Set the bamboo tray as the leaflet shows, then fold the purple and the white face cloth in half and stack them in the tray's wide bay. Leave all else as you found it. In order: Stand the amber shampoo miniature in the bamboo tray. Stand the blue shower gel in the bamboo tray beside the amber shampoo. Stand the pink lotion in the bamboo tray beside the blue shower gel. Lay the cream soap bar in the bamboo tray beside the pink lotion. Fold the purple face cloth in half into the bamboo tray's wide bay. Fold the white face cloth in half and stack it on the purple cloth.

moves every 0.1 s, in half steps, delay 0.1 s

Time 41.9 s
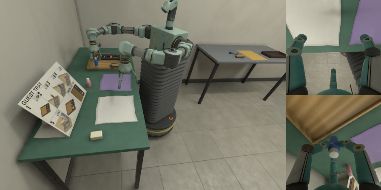C539 R399646558500600500560500420026t500481646i518511646m481511646e438589620 L481634452500600500440500580142t500582647i571459647m429459647e547575428

R492502644
R493502642
R493500642
R493500642
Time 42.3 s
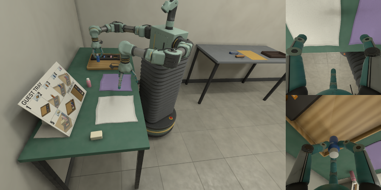C539 R398647581500600500560500420026t500481646i518511646m481511646e444589637 L481634452500600500440500580142t500582647i571459647m429459647e547575428

R492500644
R492502644
R493504642
R493508630
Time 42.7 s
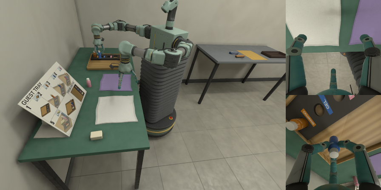C539 R396648603500600500560500420026t500481646i518511646m481511646e452588649 L481634452500600500440500580142t500582647i571459647m429459647e547575428

R495512614
R497516585
R499518559
R501512533
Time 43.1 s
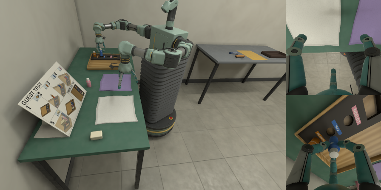C539 R395650621501600500560500420026t500481646i518511646m481511646e457588655 L481634452500600500440500580142t500582647i571459647m429459647e547575428

hold
R501500504
hold
hold
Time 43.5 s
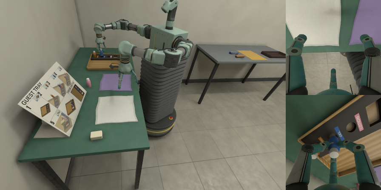C539 R395652623500600500560500420026t500481646i518511646m481511646e457588656 L481634452501600500440500580142t500582647i571459647m429459647e547575428

hold
hold
hold
R504496499
R505496497
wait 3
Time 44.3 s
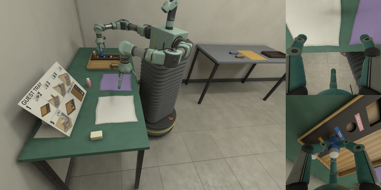C539 R395652623500600500560500420026t500481646i518511646m481511646e457588656 L481634452501600500440500580142t500582647i571459647m429459647e547575428

hold
R502500500
R502504502
R501510504
R503512503
R503512503
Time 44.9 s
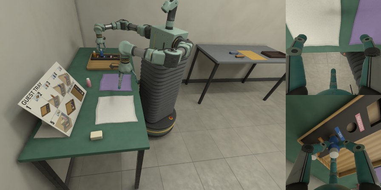C539 R395653624501600500560500420026t500481646i518511646m481511646e457588656 L481634452501600500440500580142t500582647i571459647m429459647e547575428

R504512501498500502500
R504512499
R502512498
R502512498
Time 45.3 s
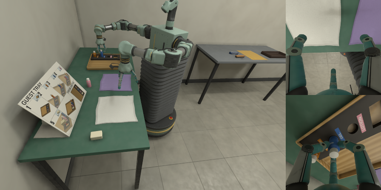C539 R395656624500600499560499420026t500481646i518511646m481511646e458589656 L481634452501600500440500580142t500582647i571459647m429459647e547575428

R502512500
R502512500
R504510501
R504506499
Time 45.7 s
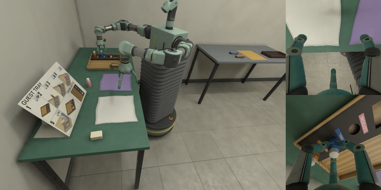C539 R394658624500600499560499420026t500481646i518511646m481511646e457589656 L481634452501600500440500580142t500582647i571459647m429459647e547575428

hold
hold
hold
Rt500513494i484491492m517489491
R502494500t500505498i494497497m507496497
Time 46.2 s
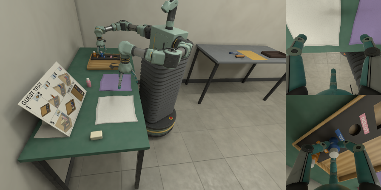C539 R395659624500600499560499420026t500481646i519511646m481511646e457589656 L481634452501600500440500580142t500582647i571459647m429459647e547575428

Rt500499500i501500500m499500500
R502490500t500498500i502501500m498501500
R501474496t500497500i502501500m498501500
R498454491t500496500i503502500m497502500
R489436469t500488500i509506500m491505500
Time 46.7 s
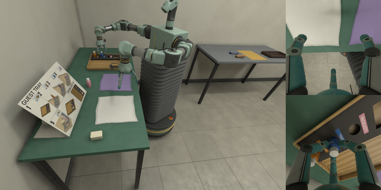C539 R394657623500600499560499420033t500477646i521512646m478513646e457589656 L481634452501600500440500580142t500582647i571459647m429459647e547575428

R477428446502500500500t500484500i513508500m487507500
R463436418t500487500m490506500
R453450401
R453468397
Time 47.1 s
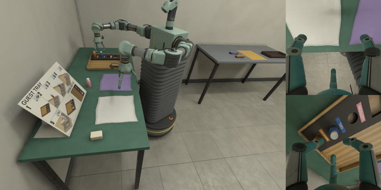C539 R389647613500600500560500420062t500461646i533520646m466519646e451588648 L481634452500600500440500580142t500582647i571459647m429459647e547575428

R458482406t500499500
R468490425
R477494446
R487496466
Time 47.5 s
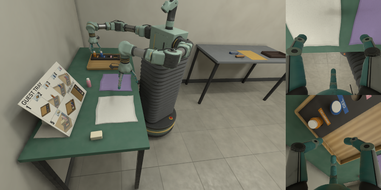C539 R383645600500600500560500420063t500460646i534520646m466520646e444588636 L481634452501600500440500580142t500582647i571459647m429459647e547575428

hold
hold
hold
hold
B500501501
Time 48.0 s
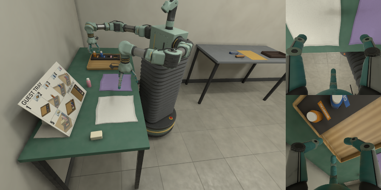C539 R382645598500600500560500420063t500460646i534520646m466520646e443588634 L481634452500600500440500580142t500582647i571459647m429459647e547575428

B502509511
B506523527
B508535540
B508537542
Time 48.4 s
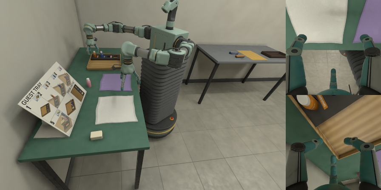C539 R382646579500600499565499424063t500460646i534520646m466520646e441588618 L491634441501600499435501576142t500582647i571459647m429459647e560575419

B507528532
R502498509500500500500 B504515517
B505514516
B508523528
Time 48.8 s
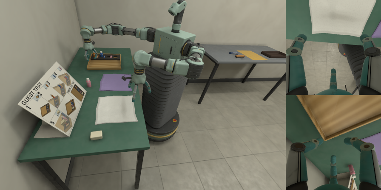C539 R386645556500600500571500429064t500460646i534520646m466520646e441588600 L505634425500600500429500571142t500582647i571459647m429459647e573575410

B512533539
B512534540
B509524528
B505514516
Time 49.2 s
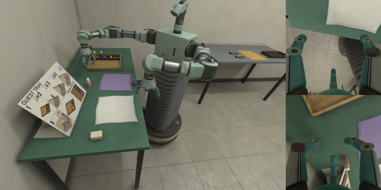C539 R392644521499600502578501437064t500460646i534520646m466520646e441588574 L524636404500600502422499563142t500582647i571459647m429459647e593575399

R491504531 B508515518
B513524531
B517531541
B516530539
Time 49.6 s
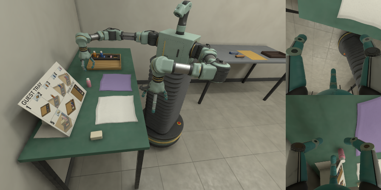C539 R394646503501600499582499443064t500460646i534520646m466520646e442588554 L534633396501600499418502557142t500582647i571459647m429459647e607575391

B511520525
R505494505
hold
hold
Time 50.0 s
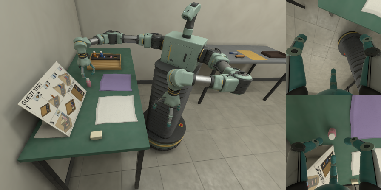C539 R400644485499600501585501447064t500460646i534520646m466520646e444588543 L546634385500600501415499553142t500582647i571459647m429459647e615575387

hold
hold
hold
hold
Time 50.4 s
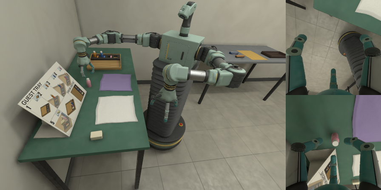C539 R399645487500600500585500447064t500460646i534520646m466520646e443588542 L544634386501600500415500553142t500582647i571459647m429459647e615575387

hold
hold
hold
hold
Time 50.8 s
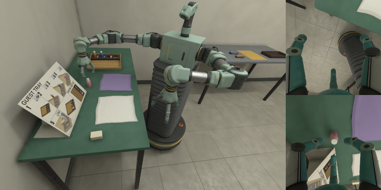C539 R399645488500600500585500447064t500460646i534520646m466520646e444588543 L544634387500600500415500553142t500582647i571459647m429459647e615575387

hold
hold
R507518495 L504498501
R508542494t500505499i494497499m506496499
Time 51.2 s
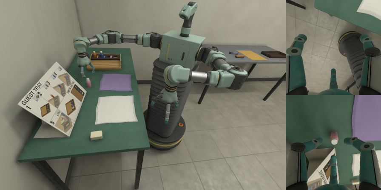C539 R399646487500600500585500447064t500460646i534520646m466520646e444588543 L544634386500600500415500553142t500582647i571459647m429459647e615575387

R508564494t500502500i498499500m502499500
R507572495t500506499i494496499m507496498
R505566497t500499501i501500501m499501501
R504554499m498501501
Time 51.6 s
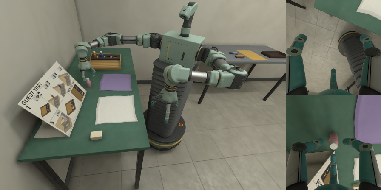C539 R400657486500600501585500447053t500465646i530517646m471517646e444593542 L544634387501600500415500553142t500582647i571459647m429459647e615575387

R504534499
hold
hold
hold
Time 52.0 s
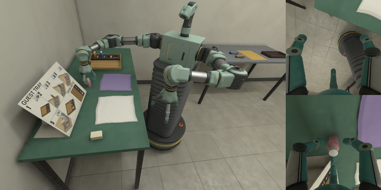C539 R400661486500600500585500447059t500462647i532518647m468519647e444595541 L544634387500600500415500553142t500582647i571459647m429459647e615575387

hold
Rt500505500i496498500m504498500
Rt500506500m505497500
Rt500506500i496498500
Rt500506500i496497500m505497500
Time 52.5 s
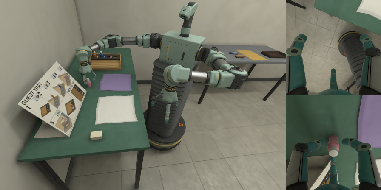C539 R400661486500600500585500447049t500468647i528517647m472516647e444595541 L544634387500600500415500553142t500582647i571459647m429459647e615575387

Rt500506500i496497500m505497500
Rt500506500i496498500m505497500
Rt500506500i496498500m505497500
Rt500506500i496498500m505497500
